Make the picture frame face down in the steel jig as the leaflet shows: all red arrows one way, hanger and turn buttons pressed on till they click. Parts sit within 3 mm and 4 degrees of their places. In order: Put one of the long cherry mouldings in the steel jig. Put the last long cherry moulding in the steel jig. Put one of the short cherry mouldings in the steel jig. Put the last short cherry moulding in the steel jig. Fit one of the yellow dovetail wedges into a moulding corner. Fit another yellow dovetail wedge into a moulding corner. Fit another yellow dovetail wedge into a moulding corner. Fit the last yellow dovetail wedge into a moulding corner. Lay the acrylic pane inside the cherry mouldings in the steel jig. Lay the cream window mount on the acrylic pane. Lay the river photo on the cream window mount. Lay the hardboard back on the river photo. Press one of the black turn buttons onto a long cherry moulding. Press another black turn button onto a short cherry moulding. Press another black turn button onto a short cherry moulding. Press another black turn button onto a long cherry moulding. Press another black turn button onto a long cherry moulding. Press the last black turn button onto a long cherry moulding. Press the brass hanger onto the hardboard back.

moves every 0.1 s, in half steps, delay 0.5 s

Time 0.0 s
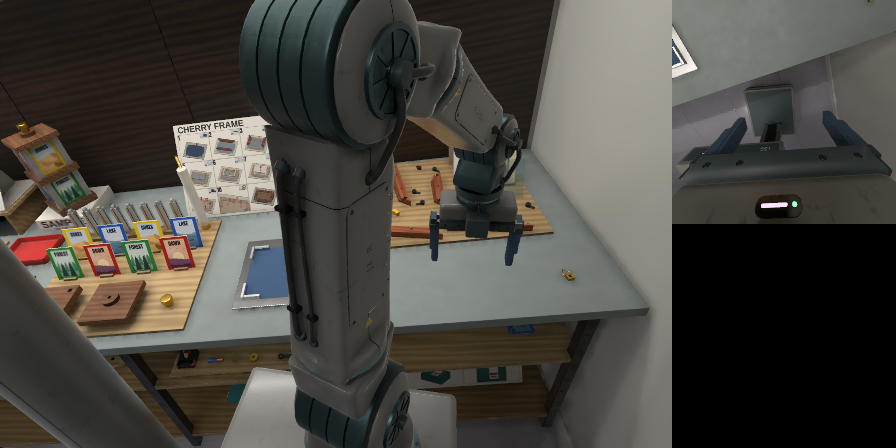C539 R543624377500600500597500476110e496516322

hold
B496500504
B486500514
B472499529
R497498496 B459498544
B448497554
B441497559
B438497562
B438496563
R500500500 B442497560
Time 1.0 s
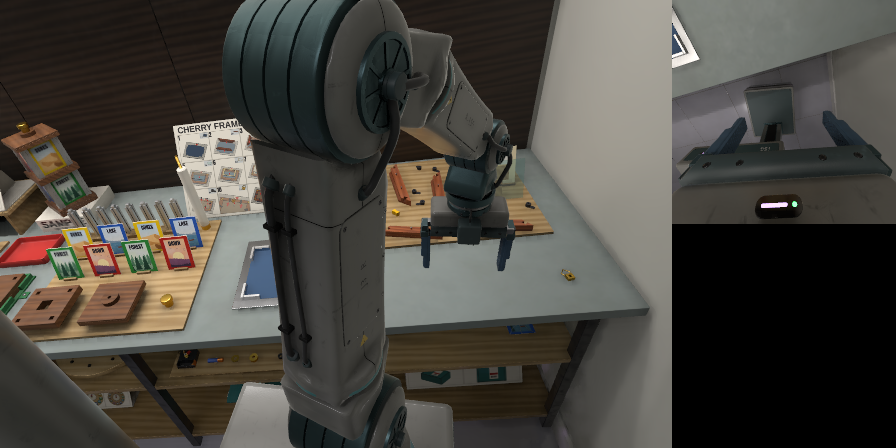C539 R535624371500600500599500483110e492516312

B449497551
B459498540
B472499528
B486499512
R503502504 B497500499
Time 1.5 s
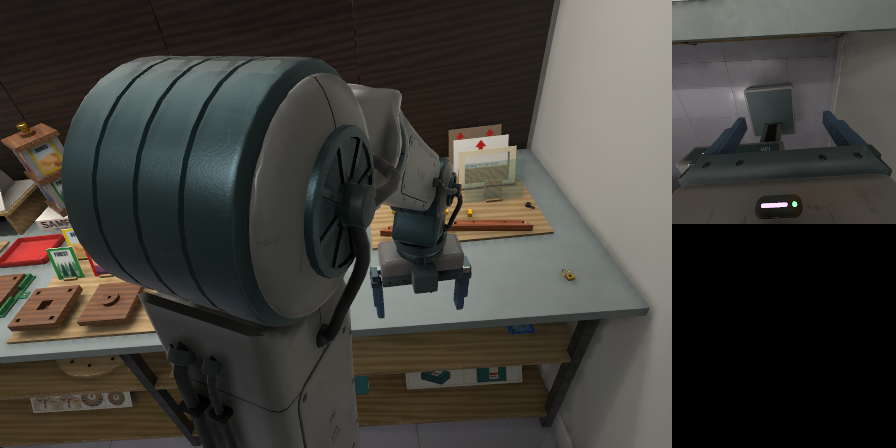C539 R513624348500600500600500506110e485516282

B501500490
B501500482
B500500474
B500500466
B500500459
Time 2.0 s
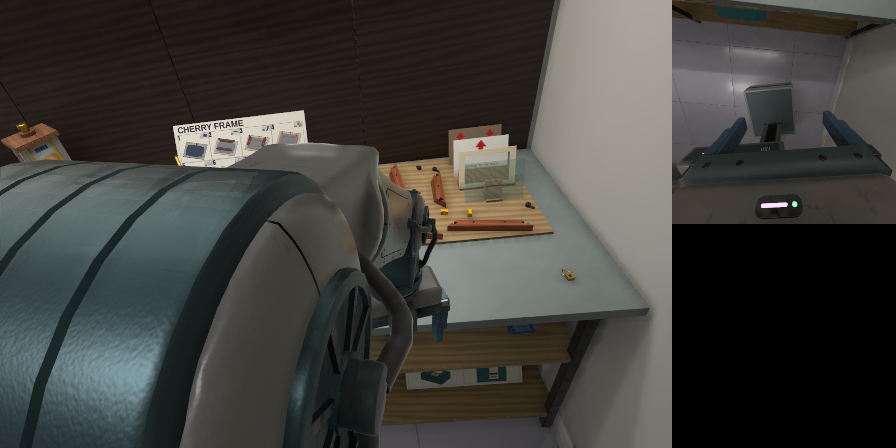C539 R507624338500600500599500515110e484516269

B500500452
B500500445
R503500499 B500500439
B500500433
B500500428
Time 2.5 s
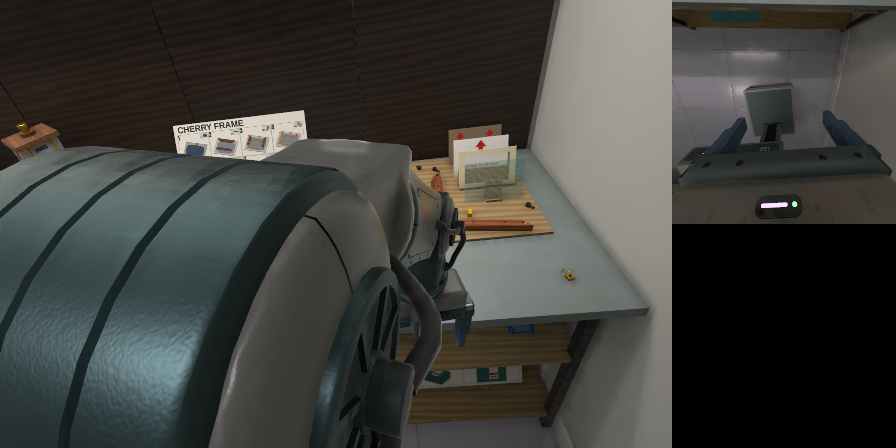C539 R517624335500600500600500504110e487516269

B500500423
B500500420
B500500417
B500500416
B500500415
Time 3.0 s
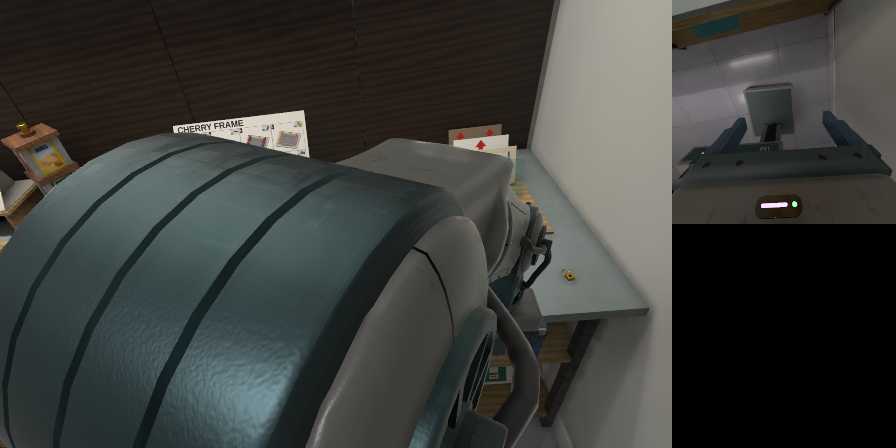C539 R537624325500600500598500481110e493516268

B500500414
B500500415
B500500416
B500499419
B500499422
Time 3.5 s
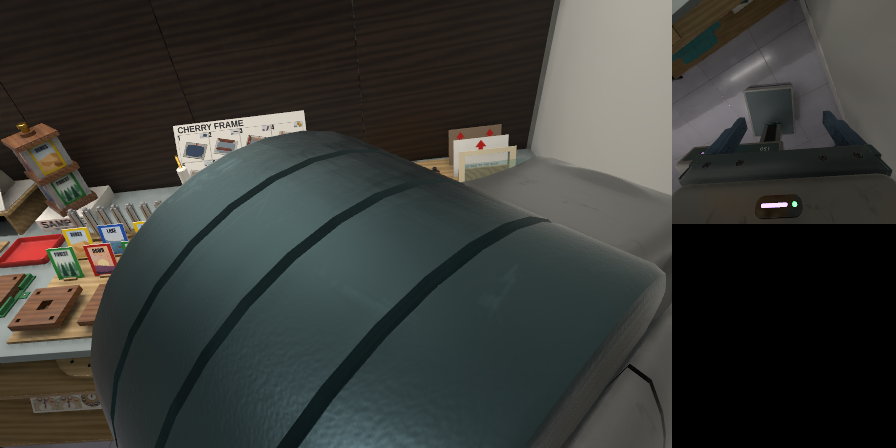C539 R558624306500600500588500453110e499516264

B500499426
B500499431
B500499437
B499499443
B499499449
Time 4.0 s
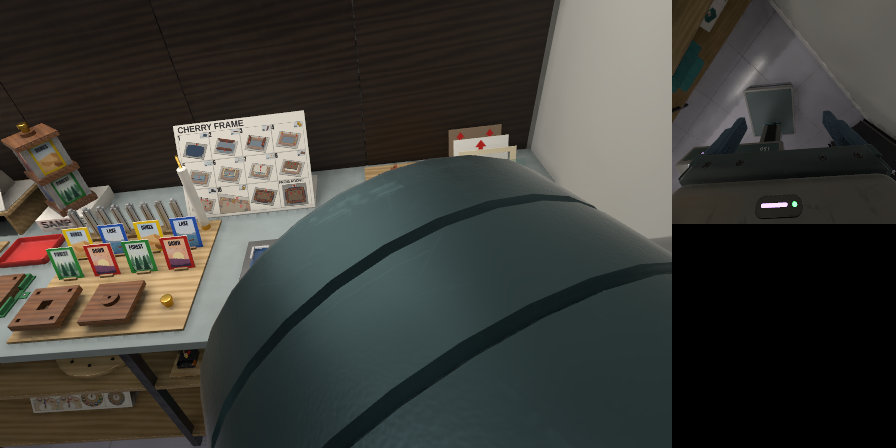C539 R573624281500600500570500429110e504516259

B500499456
B500499464
R501500503 B500499472
B500499480
B500499488
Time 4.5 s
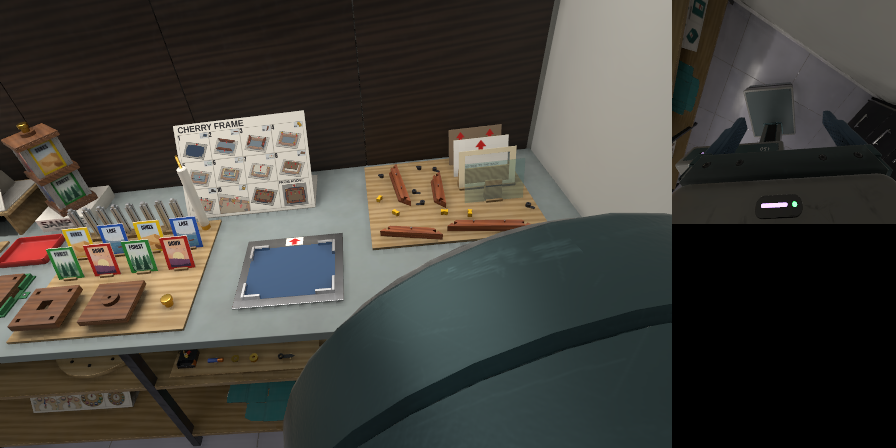C539 R579624259500600500552500415110e507516253

hold
hold
hold
hold
B501500501
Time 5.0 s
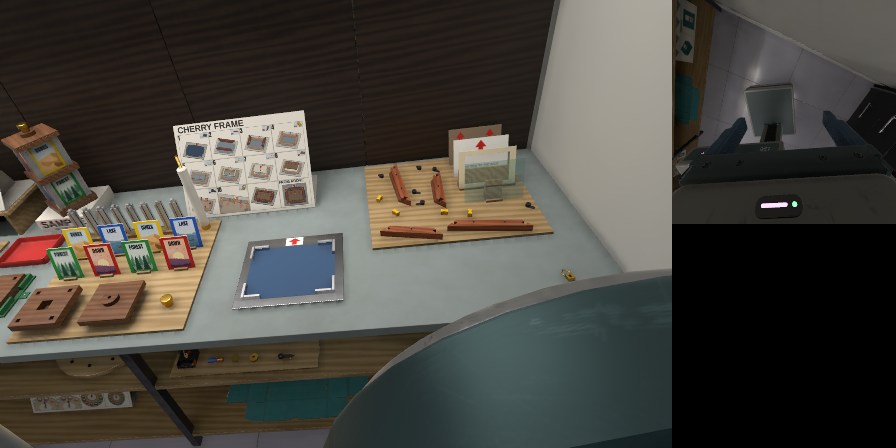C539 R580624250500600500544500410110e508516251

B505500506
B511500515
B519501527
B527501539
R501500503 B534502549
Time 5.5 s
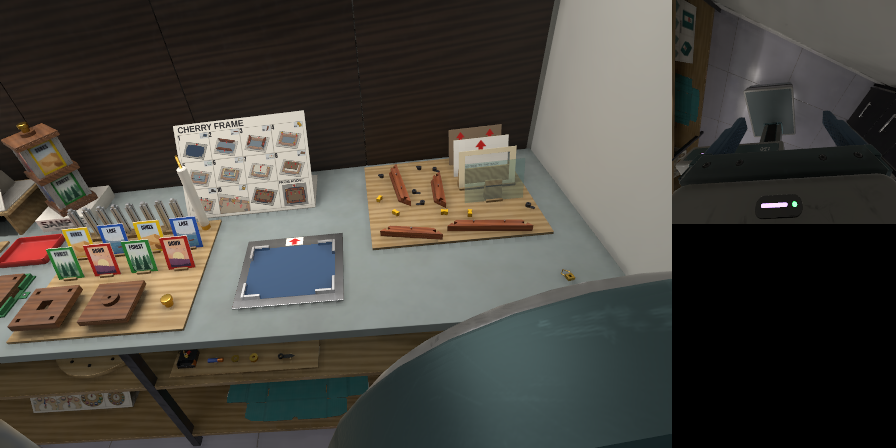C539 R580624250500600500543500410110e508516251

B540503557
R501500503 B545503565
B551504570
B555505575
B559506580
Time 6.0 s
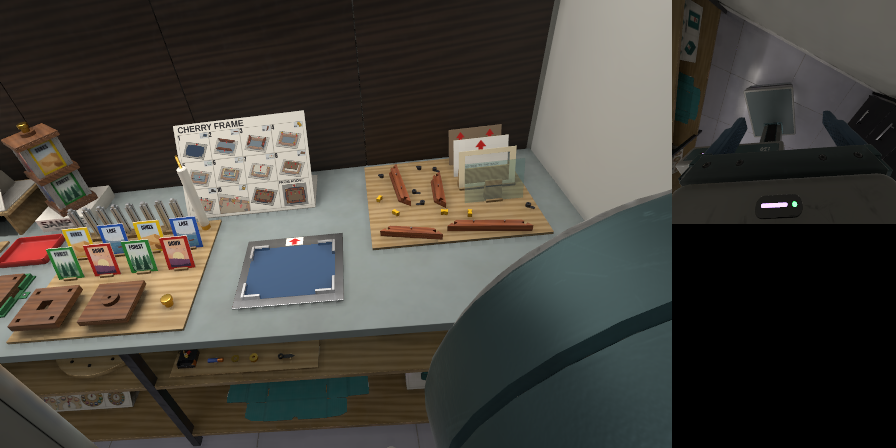C539 R589624264500600500551500414110e517516259

R499500502 B562506581
B564506582
B565506583
B566507583
B565506581
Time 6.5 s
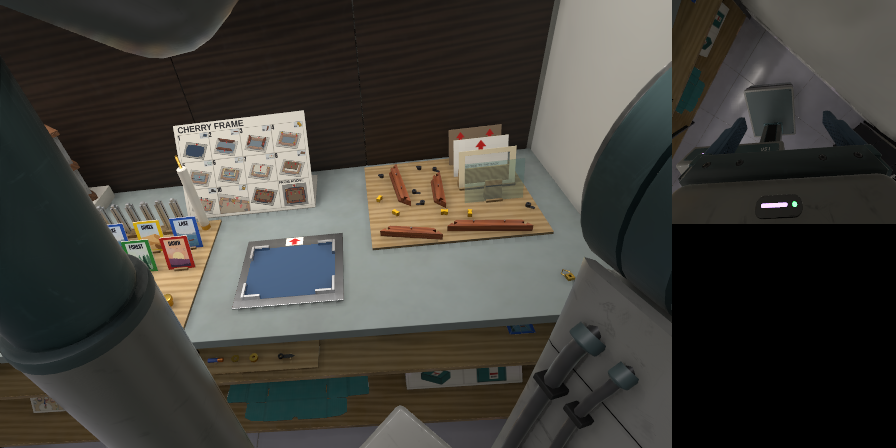C539 R604624305500600500571500430110e535516281

B563506577
B561506574
B558505572
B554505565
B549504559
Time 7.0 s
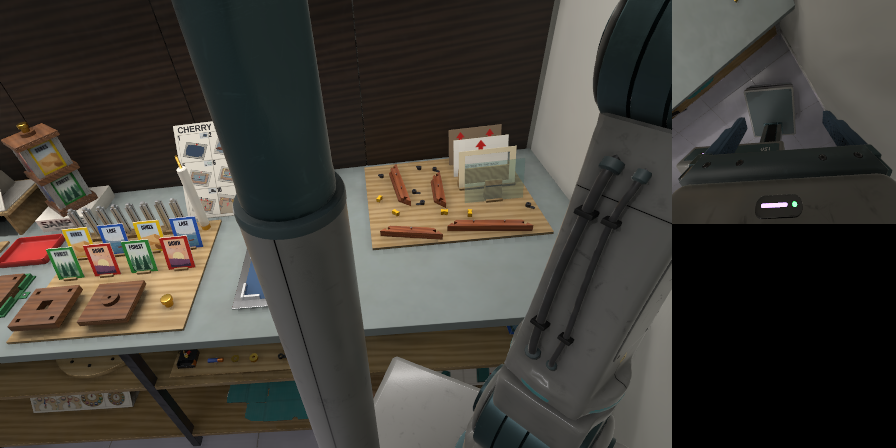C539 R608624359500600500589500455110e550516315

B544504553
B538503544
B531502536
B524502526
R502500496 B517502518
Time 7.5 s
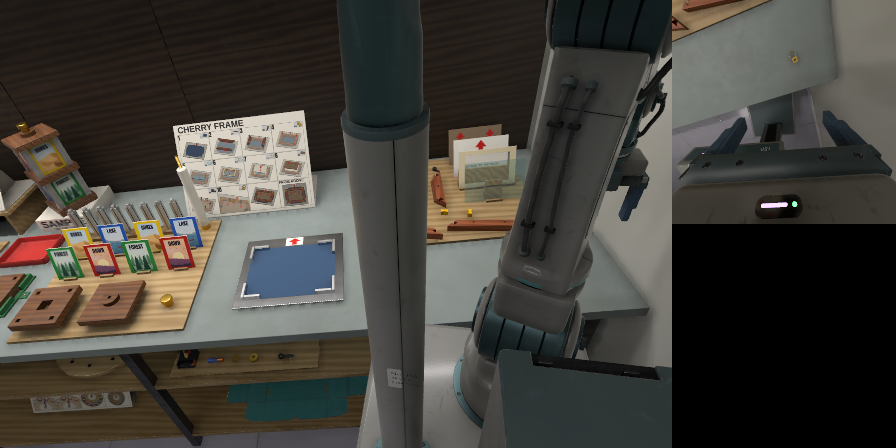C539 R599624404500600500598500481110e554516347

B510501509
hold
hold
hold
hold
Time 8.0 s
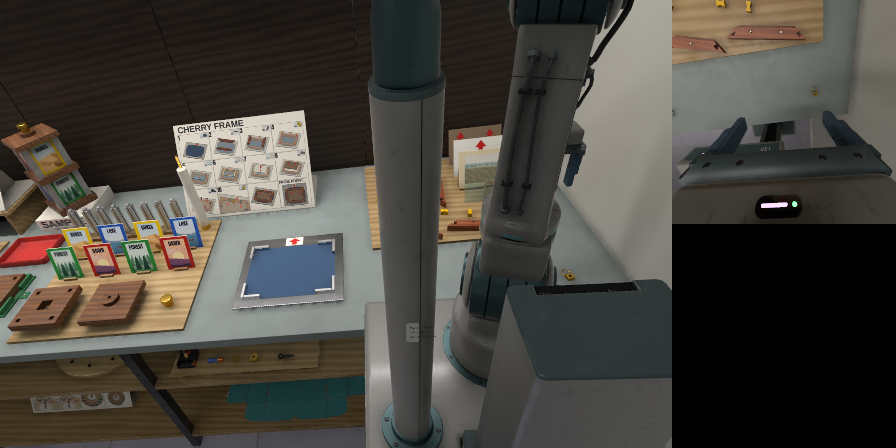C539 R589624426500600500600500494110e553516363

hold
hold
hold
hold
hold
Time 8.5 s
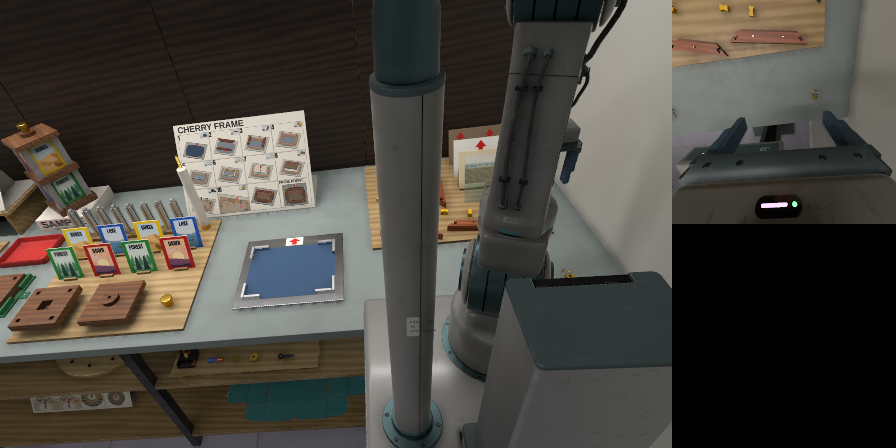C539 R590624427500600500600500494110e553516364

B500500500
R500506500e500506500
R500520500e500520500
R500534500e500536500
R500546500e501544503
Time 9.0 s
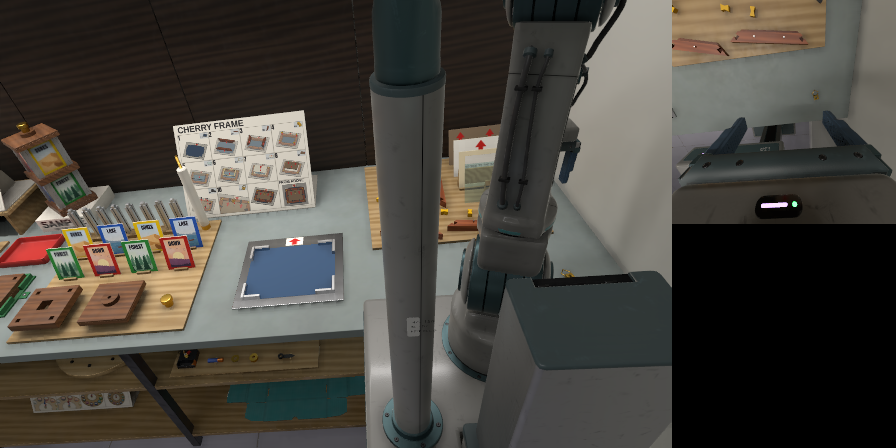C539 R589624427500600500600500494110e553516364

R500556500e503544508
R500552500e502542505
R500542500e500542500
R500538500e499542497
R500540500e501542498
R500542500e500542500
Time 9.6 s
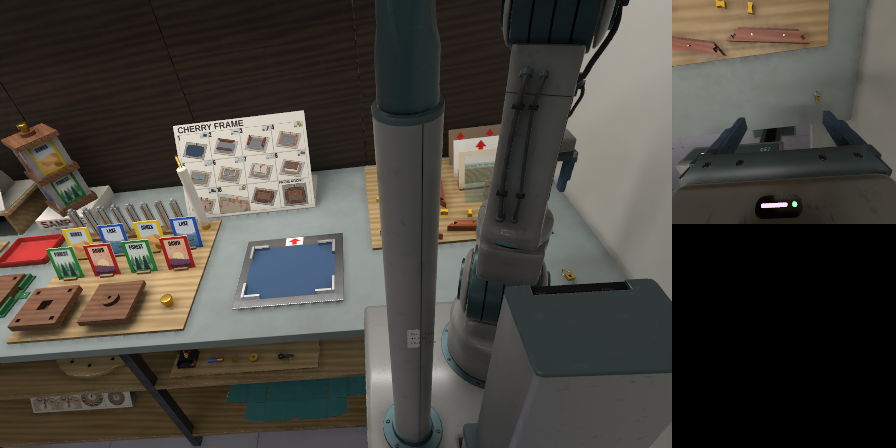C539 R589633427500600500600500494110e554525365

R500540500e500542500
R500534500e498542495
R503520499e497532492
R500506500
hold
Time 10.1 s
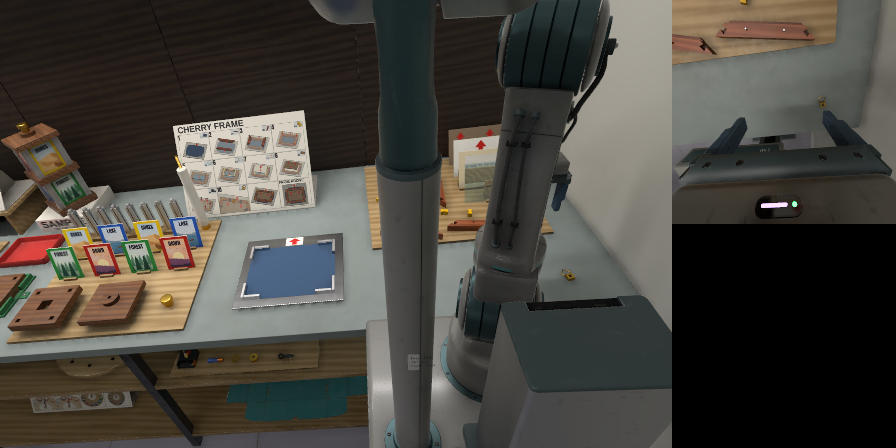C539 R589645427500600500600500494110e554536365

hold
hold
hold
R499484502500496500460
R498468508500490500460
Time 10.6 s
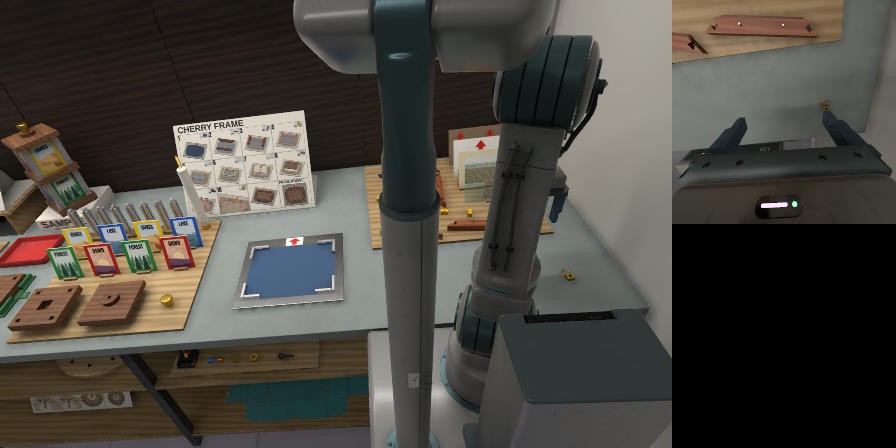C539 R589650427500600500600500494110e553543364

R496468525500470500463
R493480544500450500500
R490490558500434500500
R489494562500428500500
R490498563500426500500
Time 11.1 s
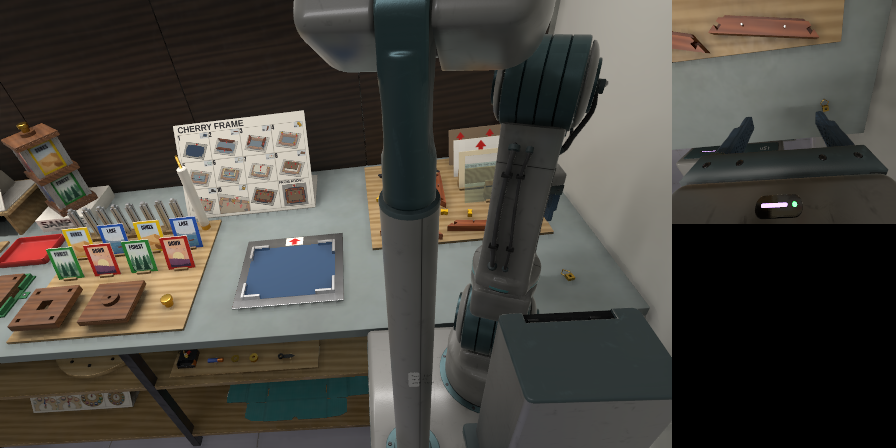C539 R589647428500600500600500498070e553542363

R490502563500426500500
R490510563500426500500
R489522564502426501500
R490548563502428501500
R490574558500432500500
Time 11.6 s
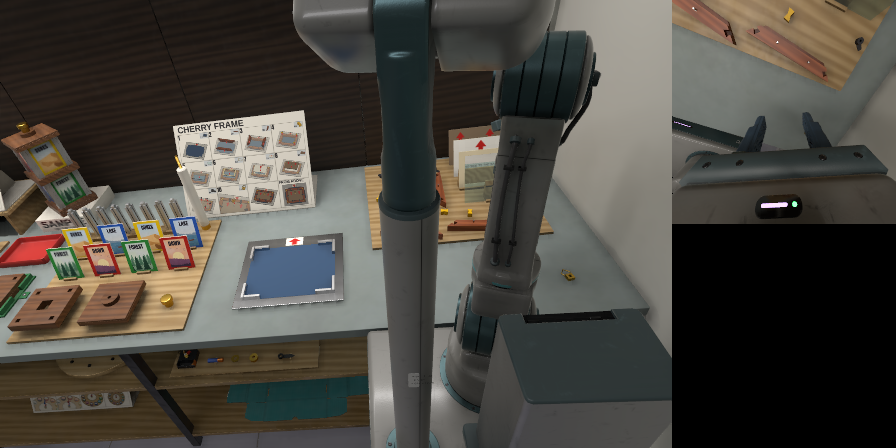C539 R587644442500600500585500553052e555544372

R493594544500448500500
R495600527502466501500e517532567
R498584513503484499500e510526550
R498560504501494498500
R500536500
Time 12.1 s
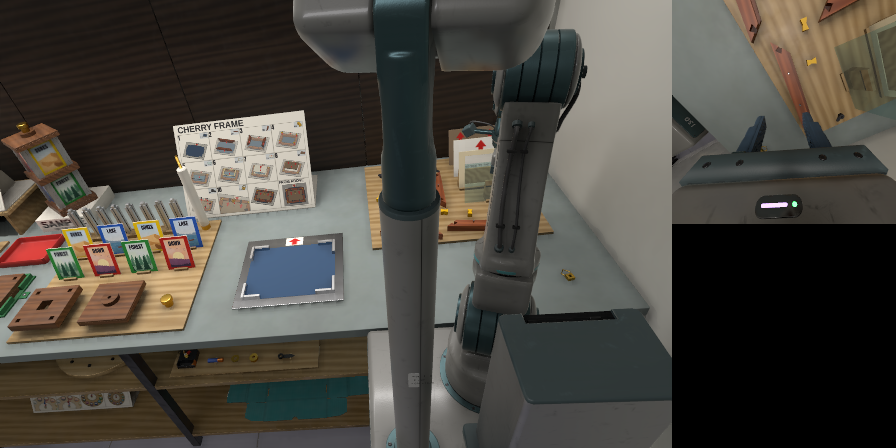C539 R585653459500600499533501594052e561549388

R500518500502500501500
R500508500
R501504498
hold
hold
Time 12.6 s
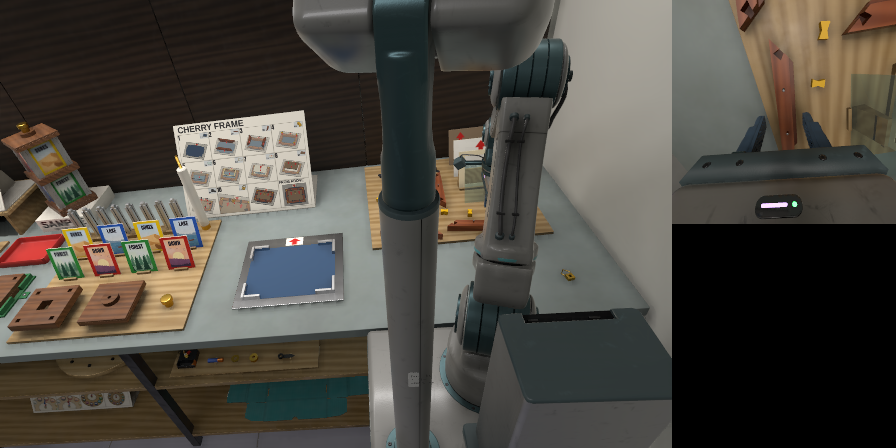C539 R584673463500600499517501599052e565555401

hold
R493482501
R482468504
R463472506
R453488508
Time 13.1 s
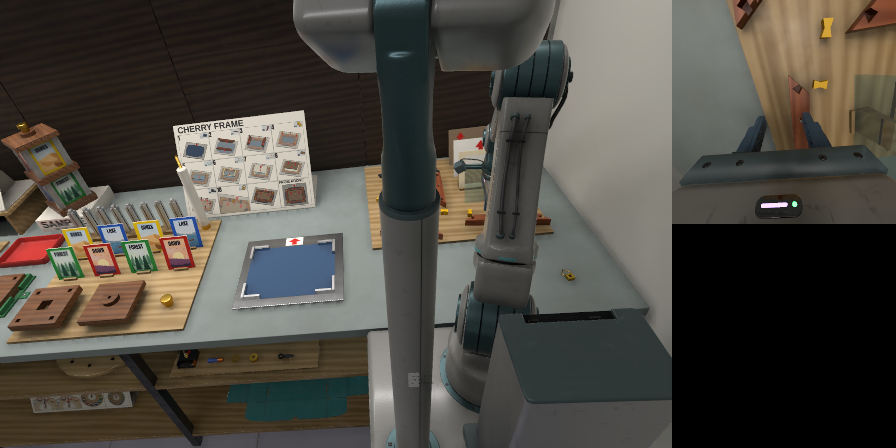C539 R584674463500600500517500599052e565556401

R461496507
R479500502
R490500502
R496500500
R497500501
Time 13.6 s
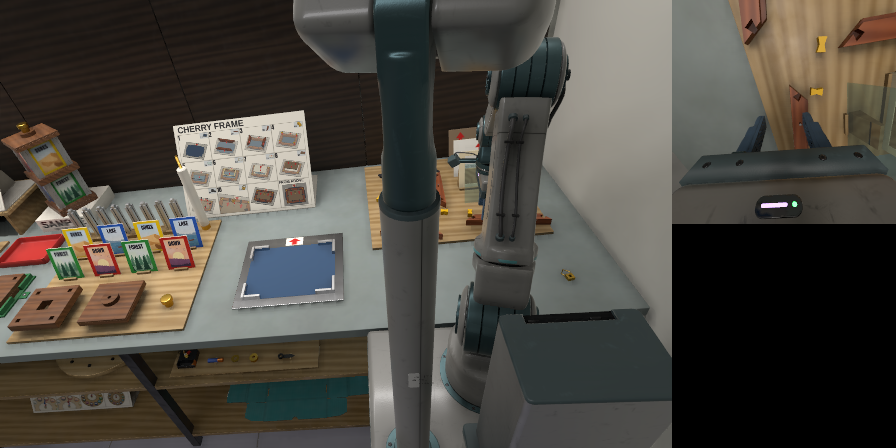C539 R577669464500600500517500599052e562554399

hold
hold
hold
R511488501
R526478502500498500500
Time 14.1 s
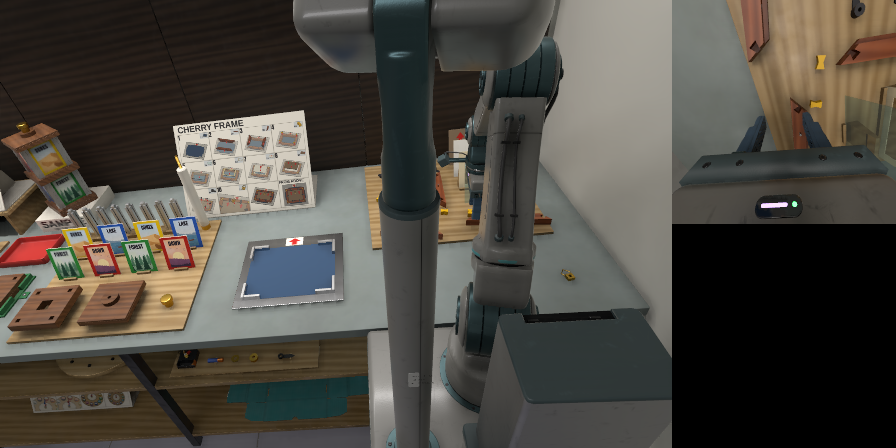C539 R574669464500600500517500599052e561553399

R555480506500496500500
R582492511500496500500
R595508513500496500500
R588522512500496500500
R559532508500496500500
R529536504
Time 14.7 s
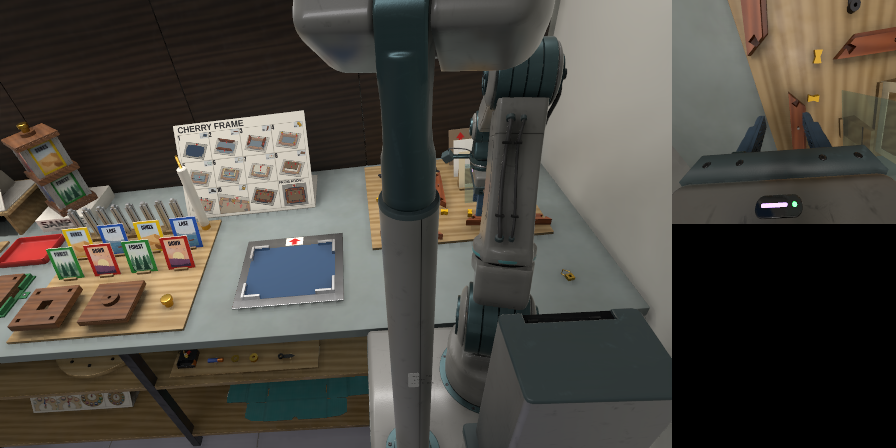C539 R580666465500600500515500599052e562553398

R509526500
R503514499
R500506500
hold
hold
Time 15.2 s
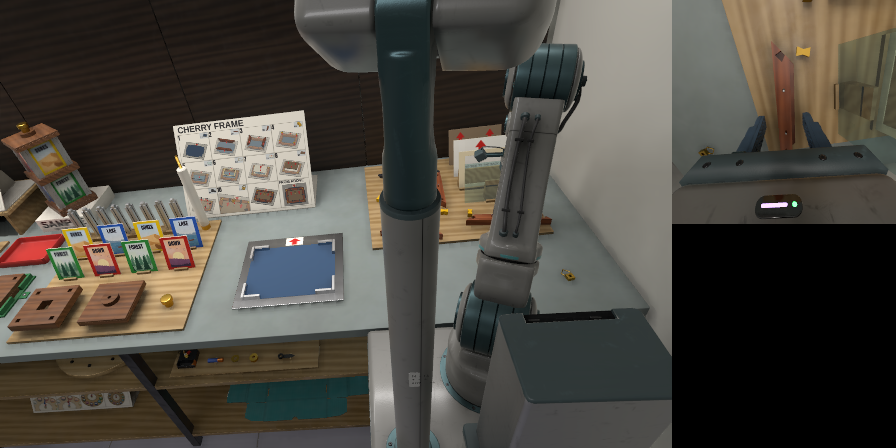C539 R598671467499600500512500599052e572559404

R500500500
hold
hold
R499518497498504499500
R500534496498508499500
R499538497500506500500
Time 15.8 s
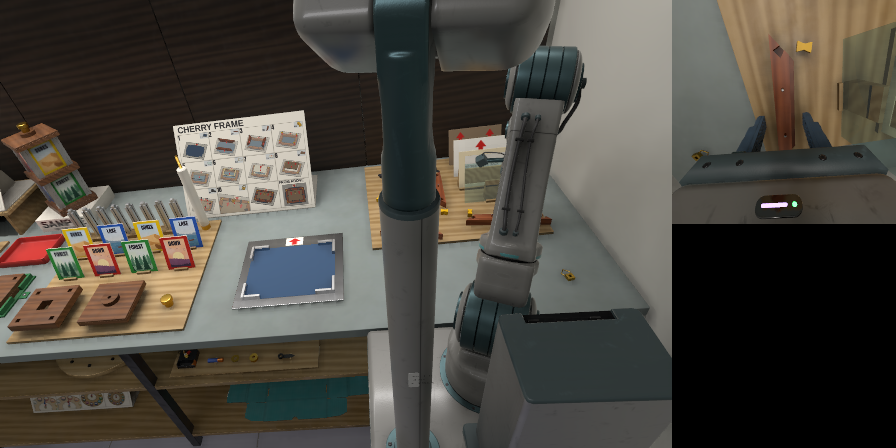C539 R598674467500600500512500599052e572559404

R501528498
R501516498
R500506500
hold
R500498500500500500460
R500500500500500500460
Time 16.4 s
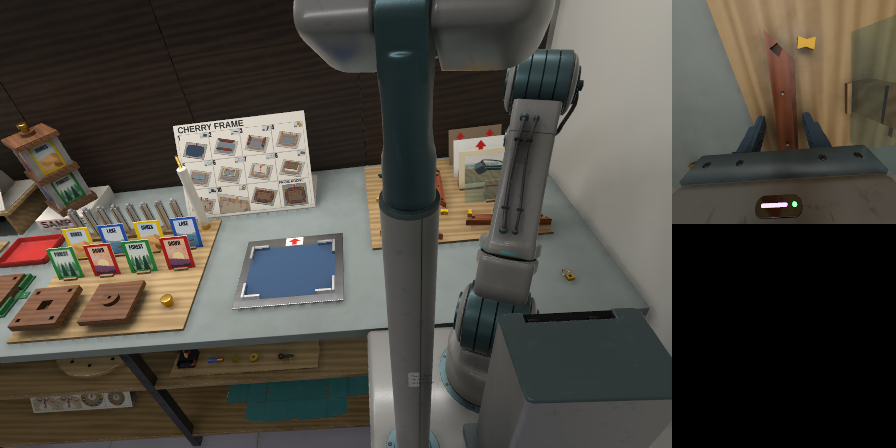C539 R598680466500600500516500599052e574562408

R500500500500500500460
R500500500500500500476
hold
hold
R498480499
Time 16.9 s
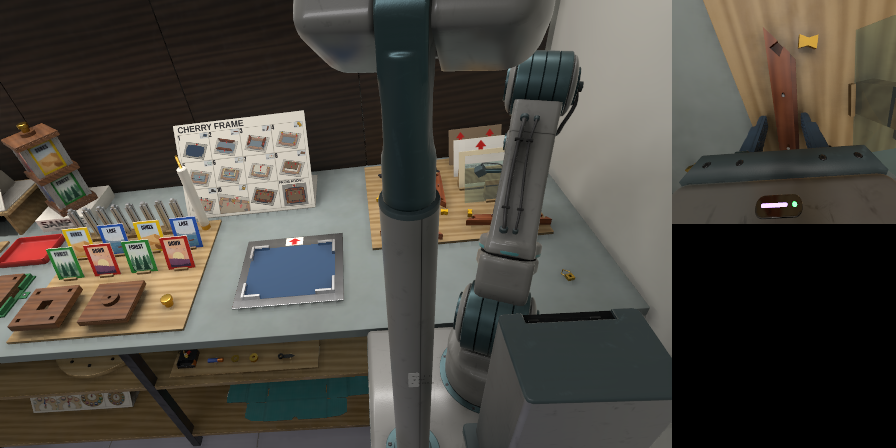C539 R598681467500600500516500599024e574562408

R490460497
R459448488
R425450480500498500500
R397460469
R381476464500496500500
R375490463
R372498464498496499500
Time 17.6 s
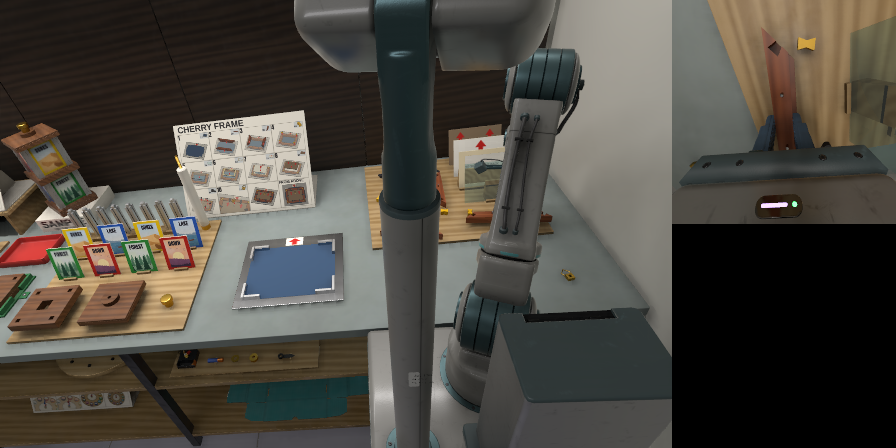C539 R597676466500600500516500599024e571558404

R372502464
R372502464499496502500
R373502462
R373502462499496502500
R373502462
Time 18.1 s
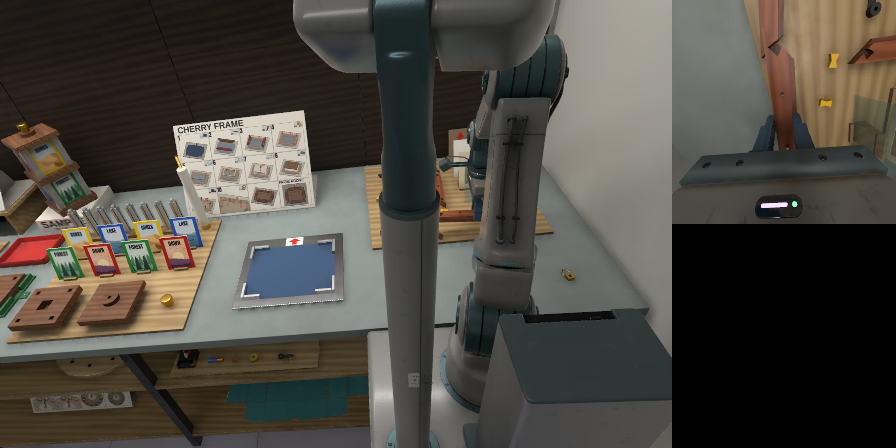C539 R567669458500600500514500599024e556550393

R373504462499496502500
R372504464
R372502464500496500500
R372502464500496500500
R373504462
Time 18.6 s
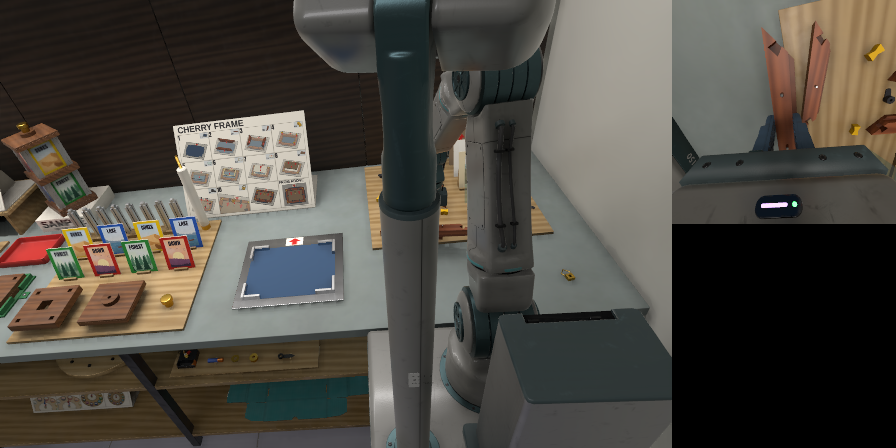C539 R533669448500600500511500599024e546548388

R373504462499498502500
R373504462499496502500e442516508
R373504462
R375504463500496500500
R381508464500496500500
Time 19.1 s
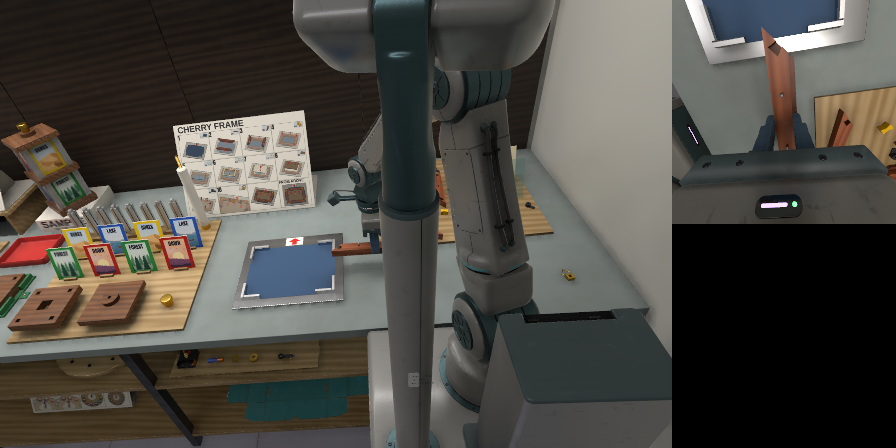C539 R499670439501600500508500600024e534550390

R390510468
R414514474501498503500
R442516482
R469514491499498502500
R487510498
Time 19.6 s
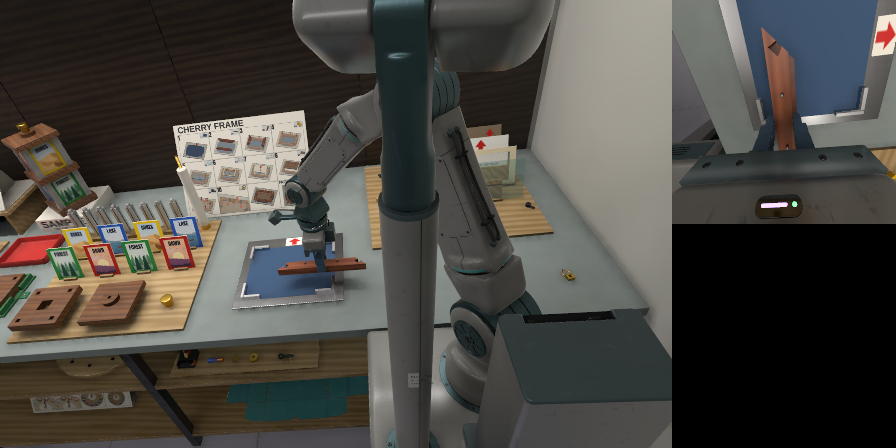C539 R466672430501600500505500600024e517556393

R498506499
R501504498
hold
hold
hold
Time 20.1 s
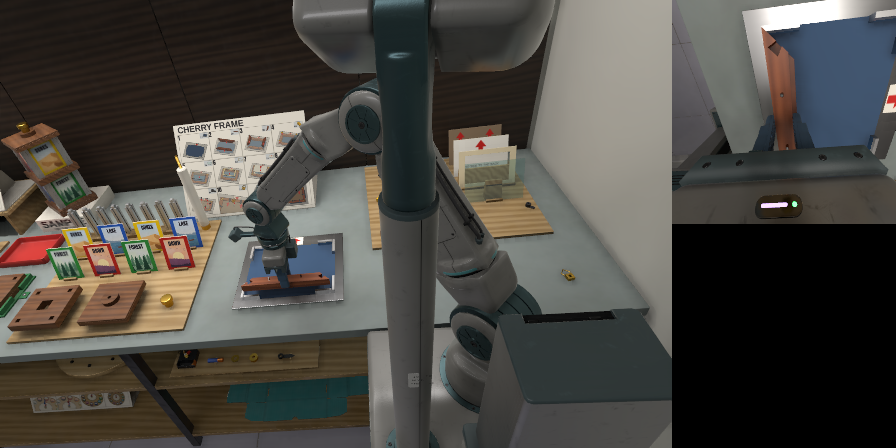C539 R448675425500600499503501600024e508561395

hold
hold
R504504506
R506510510
R504516509
R502520501
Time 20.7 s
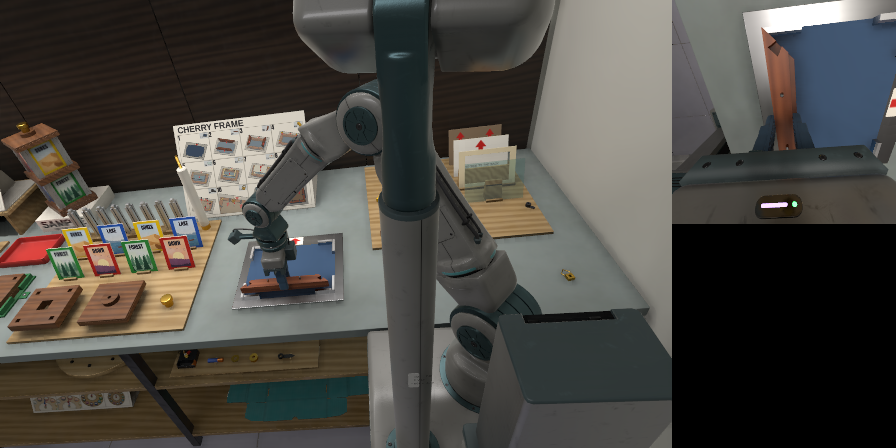C539 R448676425500600499503501600024e508561395

R501518498
R501514498
hold
hold
R500500500
hold
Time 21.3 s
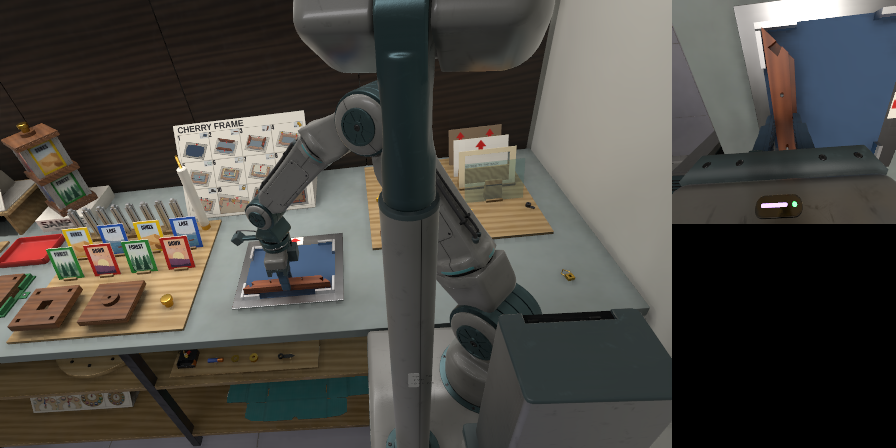C539 R449680426500600499503501600024e507563397

R500500500500500500514
hold
hold
hold
hold
hold
